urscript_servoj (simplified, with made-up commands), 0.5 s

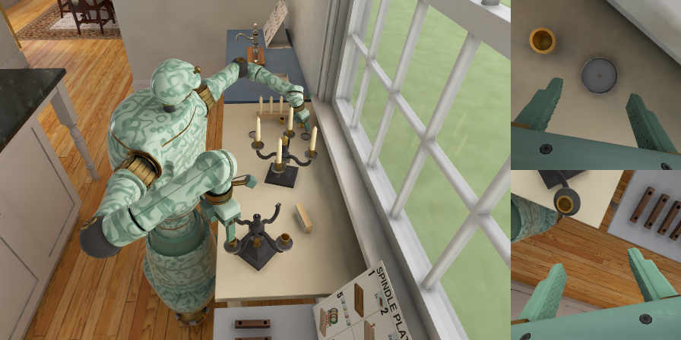R joints 141 64 -99 106 -122 145 -68, 414 -341 338, 0 0 -100, 83 -56 0, 69. L joints 124 83 -126 99 -131 81 -136, 474 554 79, 23 25 -94, 72 -70 0, 71. Torso joints 272. Base. Camera 655 -817 1023, -22 70 -68, 95 30 0
right: servoj([2.4580, 1.1222, -1.7350, 1.8540, -2.1310, 2.5227, -1.1946])
right: rq_move(96)
left: servoj([2.1567, 1.4514, -2.1956, 1.7343, -2.2920, 1.4142, -2.3809])
left: rq_move(90)
set_torso([0.272])
set_base([0.000, 0.000, 0.0000])

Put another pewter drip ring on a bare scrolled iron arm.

left: servoj([2.1311, 1.4464, -2.1993, 1.7209, -2.2722, 1.3620, -2.3908])
set_base([0.000, 0.000, -0.0001])
